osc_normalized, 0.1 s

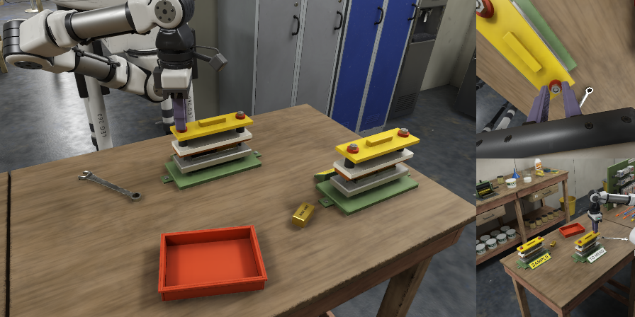R 619 -41 1000, 0 -1 -100, 90 -44 0, 22. Base. Camera 1266 -254 1343, -74 40 -55, 47 88 1

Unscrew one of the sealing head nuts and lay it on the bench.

[0.000, 0.000, 0.000, 0.000, -0.006, -0.333, 0.60, 0.000, 0.000, 0.000]
